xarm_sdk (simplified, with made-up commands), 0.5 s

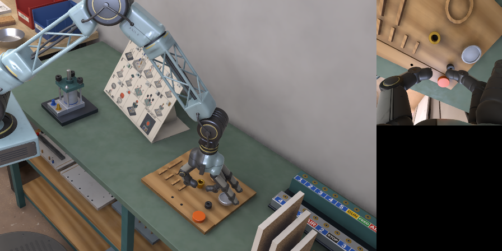R 619 -395 80, -1 1 -100, 66 -75 -1, 28, tips 0 -27 158, 30 125 157, 0 24 161, -30 125 157. Camera -98 -1224 1187, 48 63 -61, 84 -54 10
arm.set_servo_cartesian([618.8, -394.9, 79.9, -179.4, 0.0, 41.0])
arm.set_gripper_position(154)
arm.move_thumb(0.0, -26.7, 157.7)
arm.move_index(30.3, 124.6, 157.1)
arm.move_middle(0.0, 24.2, 160.6)
arm.move_ring(-30.3, 124.6, 156.7)

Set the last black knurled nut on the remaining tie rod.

arm.set_servo_cartesian([629.2, -435.9, 65.3, -180.2, 0.0, 39.9])
arm.set_gripper_position(155)
arm.move_thumb(0.0, -26.6, 157.8)
arm.move_index(30.3, 124.7, 157.4)
arm.move_middle(0.0, 24.0, 160.5)
arm.move_ring(-30.3, 124.0, 157.3)
